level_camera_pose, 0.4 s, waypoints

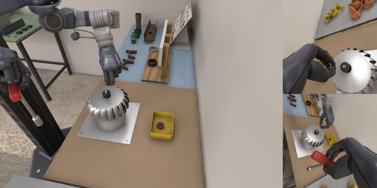R -328 280 327, 0 100 0, 83 0 55, 16, tips 15 29 124, 24 61 125, 6 61 126, -10 43 56, -22 41 51. L -131 435 534, 1 100 0, -31 1 95, 3, tips 15 -37 124, 24 -55 125, 5 -54 125, -10 -43 56, -22 -41 51. Base. Camera 665, 0 69 72, 100 0 0
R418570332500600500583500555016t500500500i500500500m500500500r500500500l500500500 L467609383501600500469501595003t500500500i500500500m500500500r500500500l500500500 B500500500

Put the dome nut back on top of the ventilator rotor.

R418570332500600500583500555001t503525491i497489496m500488495 L462613381500600500465500593000t501489496i498506497m501505498r499500501
